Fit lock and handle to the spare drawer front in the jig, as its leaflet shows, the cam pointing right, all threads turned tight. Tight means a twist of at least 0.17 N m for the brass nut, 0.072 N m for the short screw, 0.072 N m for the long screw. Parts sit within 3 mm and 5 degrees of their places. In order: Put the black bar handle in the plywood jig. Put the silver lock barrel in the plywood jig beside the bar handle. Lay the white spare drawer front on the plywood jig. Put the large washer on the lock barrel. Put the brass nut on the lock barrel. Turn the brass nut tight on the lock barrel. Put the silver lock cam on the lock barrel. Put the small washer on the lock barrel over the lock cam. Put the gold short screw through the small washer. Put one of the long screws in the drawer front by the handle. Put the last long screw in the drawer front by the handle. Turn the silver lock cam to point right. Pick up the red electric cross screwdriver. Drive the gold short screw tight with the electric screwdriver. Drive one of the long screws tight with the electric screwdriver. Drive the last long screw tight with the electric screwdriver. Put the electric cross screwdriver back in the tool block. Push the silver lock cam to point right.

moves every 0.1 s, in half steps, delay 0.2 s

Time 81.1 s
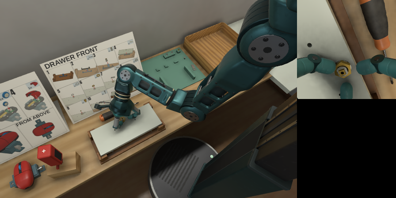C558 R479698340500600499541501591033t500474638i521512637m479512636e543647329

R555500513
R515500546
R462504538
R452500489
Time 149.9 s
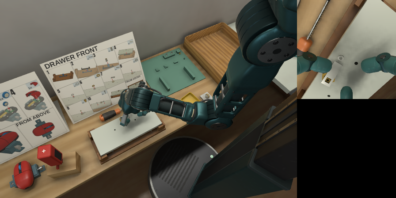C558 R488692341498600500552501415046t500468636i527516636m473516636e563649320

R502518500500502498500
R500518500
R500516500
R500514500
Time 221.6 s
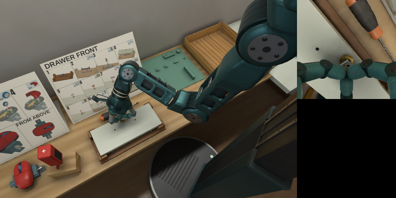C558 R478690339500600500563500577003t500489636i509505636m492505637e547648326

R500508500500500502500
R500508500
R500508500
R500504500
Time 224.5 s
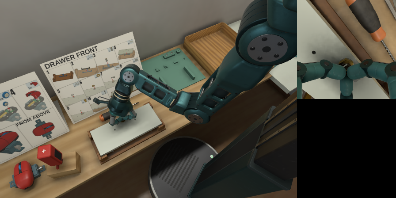C558 R478694339500600500563500577003t500490636i509505636m492505637e548648325

Ri495495495m506495495
Ri495495496m506495495
Ri495495496m506495495
Ri495495496m506495495
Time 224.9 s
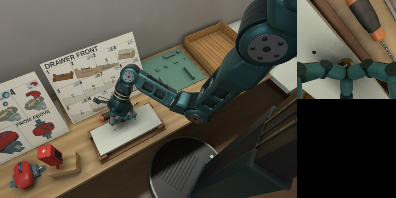C558 R478693339499600500563500577003t500490636i509505636m492505637e548648325

Ri495495496m506495495
Ri495495496m506495495
Rt500503498i496497497m504496497
Rt500501499i499499499m501499499
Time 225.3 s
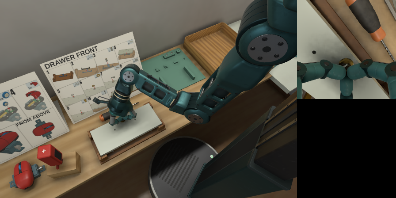C558 R478693339499600500563500577003t500490636i509505636m492505637e548648325

Rt500499500i501500500m499500500
Rt500498500i501501500m499501500
Rt500497500i502501500m498501500
Rt500496500i503502500m496502500
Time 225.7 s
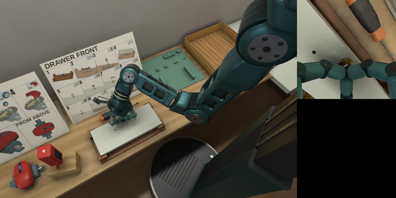C558 R478693339499600500563500577004t500489636i509505636m492505637e548648325

Ri504502500m495503500
hold
hold
hold
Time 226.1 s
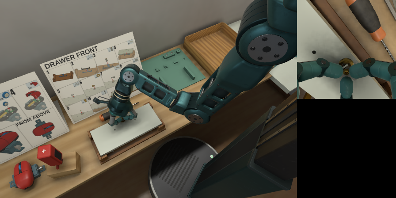C558 R478693339499600500563500577011t500485636i512507636m489507637e548648325

R500498500
R500494500
R500490500
R500482500
R500478500
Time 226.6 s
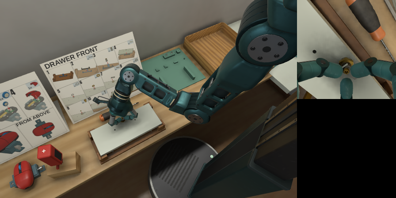C558 R478693339499600500563500577014t500485636i514508636m486508637e548648325

R500484500
hold
hold
hold
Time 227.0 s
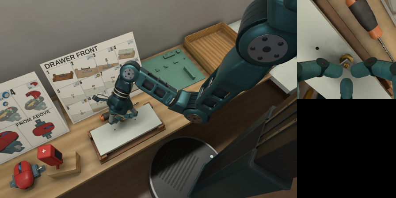C558 R478689339499600500563500577015t500485636i514508636m486508637e548648326

hold
R514488521504488509500t500498501i501501500m499501500
R527476543509474518500
R539476558519462528500
R542482564529456534500t500499500
R542488564539454532500
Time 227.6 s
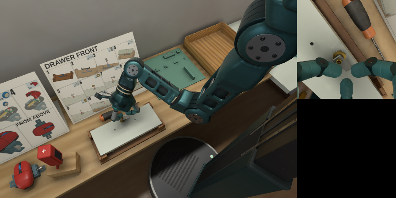C558 R480687343493600503556502583017t500483637i514508636m485508637e550649326

R540490562546456526500
R541494566554458518500
R542496570558460508500
R545496573559458498500
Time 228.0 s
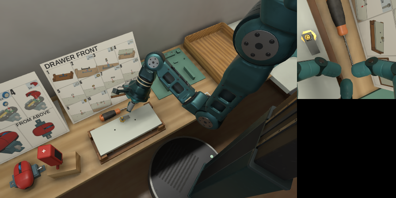C558 R488684355470593518531492595018t500483637i515508637m485509637e560649320

R546496577561458489500
R546498579558456477500
R545500582554456468500
R545500584550456461500
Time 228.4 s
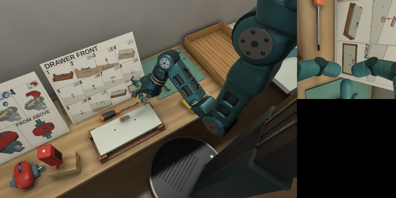C558 R498682372455578545499450587018t500482637i515508637m485509637e565649315

R545500584545456456500
R546502586538454452500
R546502587530454447500
R546504587523454443500
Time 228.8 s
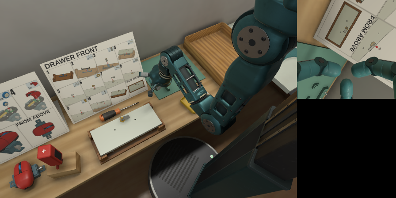C558 R506682387456571556464430562018t500482637i515508637m485509637e562649317

R544504586519454442500
R543506584514452441500
R541506585510452442500
R541508583505450443500
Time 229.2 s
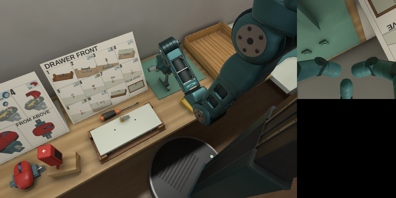C558 R518683407466576555420446525018t500482637i515508637m485509637e556649326

R540510581497448445500
R538512579488446450500
R536512578480444453500
R536516578475444457500
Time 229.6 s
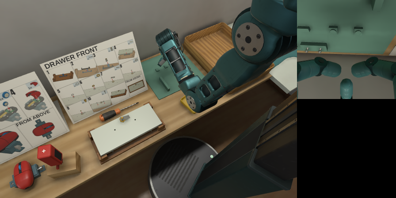C558 R528685423479586546402482490018t500482637i515508637m485509637e551647338

R536520578472442462500
R536526578468440469500
R535532576466442478500
R529532561472454488500
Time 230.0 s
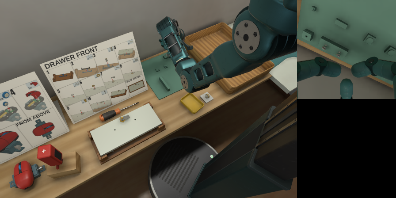C558 R536690438493597523412505452018t500482637i515508637m485509637e547641355

R521528542482468494500
R509516520493484498500
R500504508
hold
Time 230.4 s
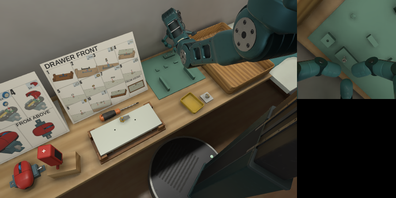C558 R543696450500600500434500425018t500482637i515508637m485509637e547630373

hold
hold
R500500500
R498508499500498502500
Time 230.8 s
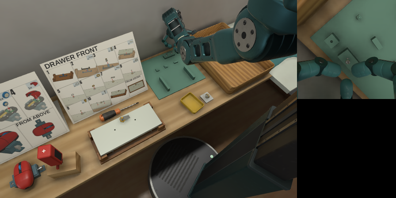C558 R543697451501600500435500424018t500482637i515508637m485509637e547629374

R495522497499496502500
R495534497498494500500
R496538499500492500500
R498536500
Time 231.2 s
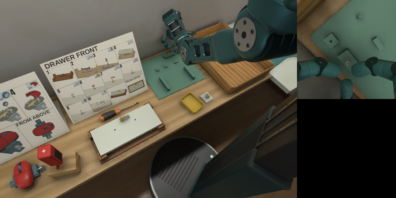C558 R543698451500600500436500423018t500482637i515508637m485509637e547629374

R500532500
R500522500
R500512498
hold
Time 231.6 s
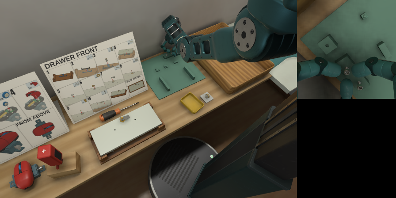C558 R542707451500600500439500420018t500482637i515508637m485509637e546627376

hold
hold
Rt500505500i496497500m505497500
hold
Rt500505500i496497500m505497500
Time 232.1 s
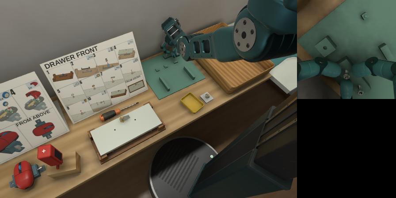C558 R542708450500600500439500421018t500483637i515508637m485509637e546627377

R500500500500498500500t500505500i495497500m505497500
Rt500505500m505497500
Rt500500499i498499498m502499498
Rt500502496i496498495m504497495
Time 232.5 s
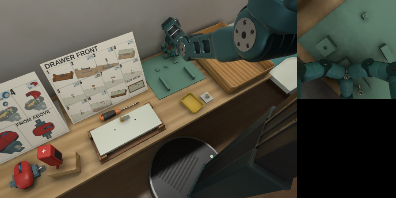C558 R542708451500600500440500420006t500489637i510506637m491505638e546627376

Ri495497495m505497495
Rt500503498i496498497m504498497
hold
hold
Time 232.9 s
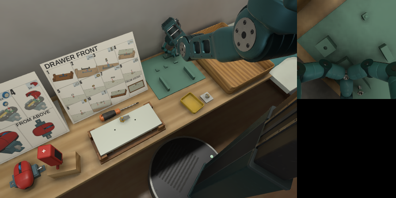C558 R542708450500600500440500420005t500489636i509505636m491505636e546627376

R500490500i497498498
R500482500
R500476500
R500474500
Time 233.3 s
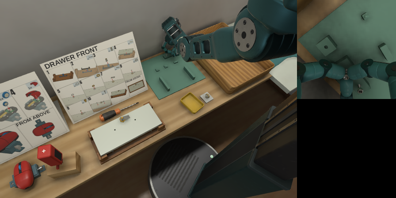C558 R542707451500600500440500420005t500489636i509505636m491505636e546627376

R500476500
R500482500
R500490500
hold
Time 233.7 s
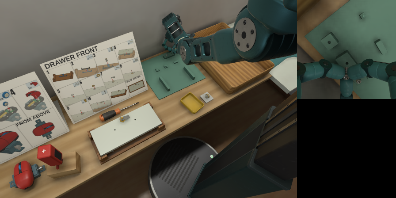C558 R542702451500600500440500420005t500489636i509505636m491505636e547629374

hold
R495484489504502499500
R490468476508502500500
R482464459519500503500
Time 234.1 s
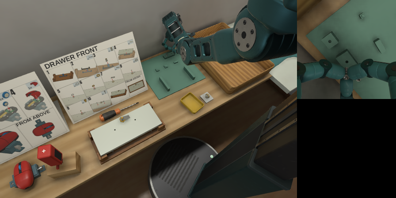C558 R542701451500600500440500420005t500489636i509505636m491505636e547629374

R476464444532498504500
R469468423543496508500
R462470406548494511500
R459476393545490514500
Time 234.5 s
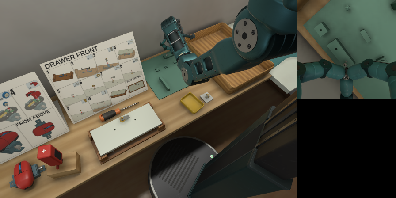C558 R538693442498598518440513421005t500489636i509505636m491505636e548640358

R454480390536486514500
R452484388523484511500
R452488388511484510500
R450492389499484506500
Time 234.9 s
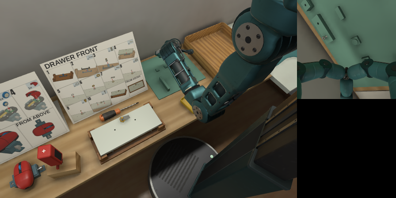C558 R530688423488590543443530423005t500489636i509505636m491505636e556649327

R450496389494484501500
R448498391486484495500
R448500391479484491500
R448502389477480489500
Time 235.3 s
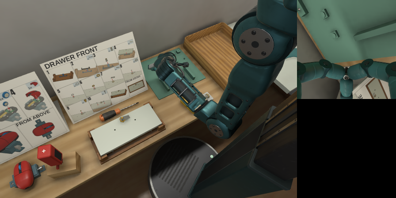C558 R518686397480588543452530418005t500489636i509505636m491505636e567649313

R448504389477472489500
R450508391479462489500
R451508393478452487500
R452512397482440484500
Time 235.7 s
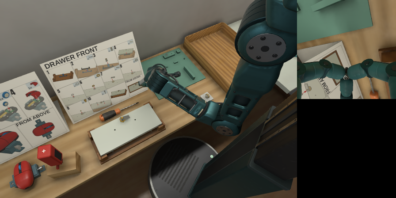C558 R507686374482595527468520407005t500489636i509505636m491505636e571649315

R453514402485430483500
R457516410489426482500
R459518417493430481500
R464520431493444479500
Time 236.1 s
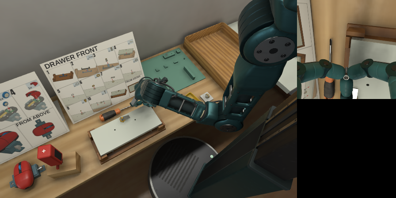C558 R498689353486599509513511401005t500489636i509505636m491505636e572649318

R472520443490462478500
R484512467492480483500t500503498i498497499m503497498
R493506487i498497499m503497498
Ri497497498m503497498
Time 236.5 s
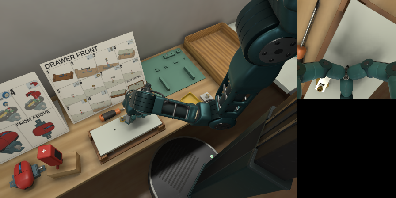C558 R492692340497600502545503411005t500489636i509505636m491505636e566649320

Ri497497497m503497497
Ri497497497m503497497
R500504502502500501500i497497497m503497497
R502508501505500503500i497497498m503497498
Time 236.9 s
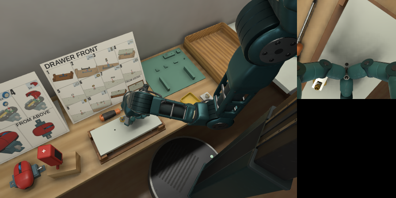C558 R491693339500600500548500412005t500489636i510506636m491505636e564649320

R502510501i497497498m503497498
R502508501i497497498m503497498
Ri497497498
R498502500i497497497
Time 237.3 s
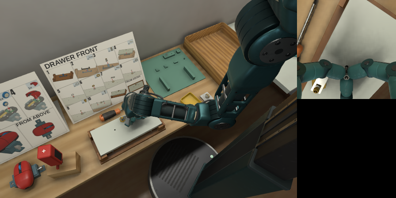C558 R492695339499600502548502412005t500489636i510506636m491505636e565649320

R498502499i497497497
R500504498i497497497
R502506500i497497498m503497497
R502510500i497497498m503497497
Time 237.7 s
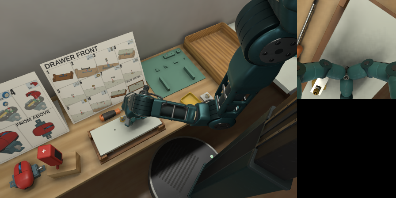C558 R491695339499600502548502412005t500489636i509505636m491505636e565649320

R500512500i497497498m503497497
R500512500i497497498m503497498
Ri497497498m503497498
R500502500i497497498m503497498
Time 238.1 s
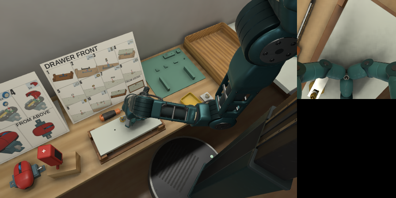C558 R492698339499600502548502412005t500489636i509505636m491505636e566649320

Ri497497498m503497498
Ri497497498m503497498
Rt500502498i498497498m502498498
Rt500501499i499499499m501499499
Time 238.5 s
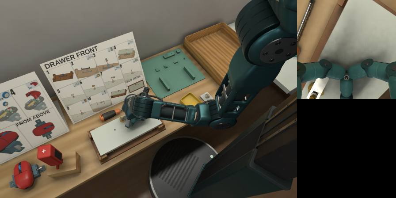C558 R492698339499600502548502412005t500489636i510506636m491505636e566649320

Rt500499500i501500500m499500500
hold
Rt500498500i502501500m498501500
Rt500497500i502501500
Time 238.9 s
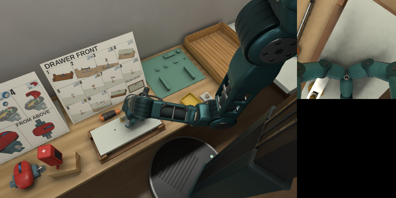C558 R492698339499600502548502412007t500488636i510506636m490506637e566649320

Rt500496500i503502500m497502500
Rm496502500
Ri502501500
hold
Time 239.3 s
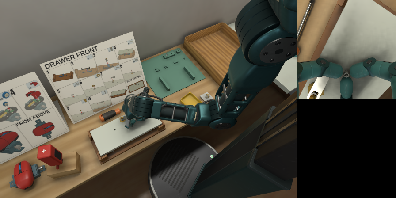C558 R492698339499600502548502412013t500484636i513507636m488507637e566649320

hold
R500498500
R500492500
R500484500
R500478500
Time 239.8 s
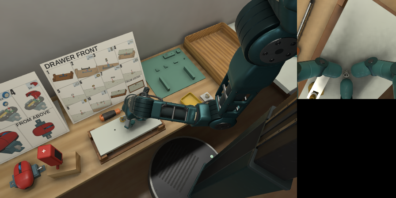C558 R492698339499600502548502412016t500484636i514508636m485508637e566649320

R500482500
hold
hold
hold
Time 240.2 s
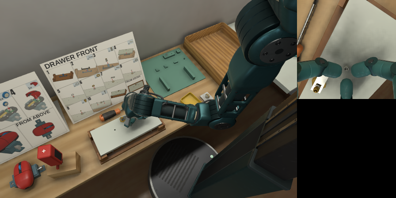C558 R492694339499600502548502412016t500484636i514508636m485508637e565649320

hold
R509482520504512507500t500499501i501500500
R519464543506526515500
R527460561506546523500
R532468572507562527500
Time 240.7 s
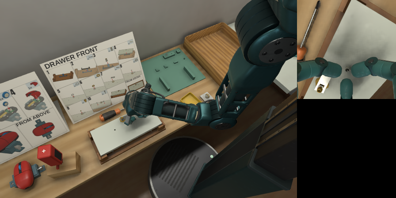C558 R493692342496600504543505410017t500483636i514508637m485508637e566649320

R536474586509568527500
R538480596510568522500
R542484605515562519500
R544488611518554514500
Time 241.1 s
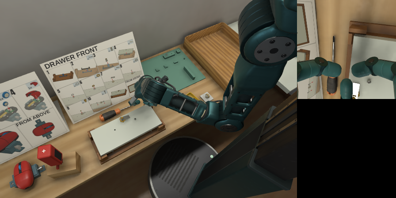C558 R499685358481597514499514401018t500483637i515509637m485508637e572649318

R547494614520540514500
R545496617522530515500
R547500616519524512500
R545504617516520506500
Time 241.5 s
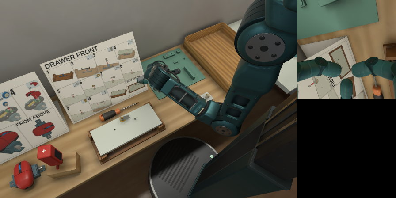C558 R509683382477592532463522410018t500483637i515509637m485508637e570649314

R543508617512516499500
R543512617509516496500
R542516619498516490500
R542520619483514488500
